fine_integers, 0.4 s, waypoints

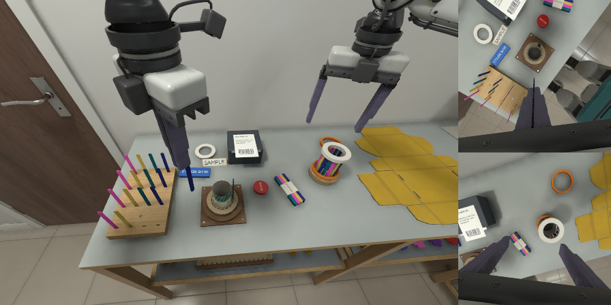R 501 -319 1047, 0 0 -100, -45 -89 0, 108. L 372 55 1083, 0 1 -100, -75 -66 0, 1. Base. Camera 150 -8 1321, 69 -7 -72, -11 -99 0
50075,-31948,104666,30514,-7300,-42,10756,37241,5520,108253,-28546,13016,60,96,0,0,0

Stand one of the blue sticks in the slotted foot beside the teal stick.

50073,-31951,104703,30527,-7301,-41,10756,38316,-5029,107165,-30548,7473,-60,0,-23,5,-1
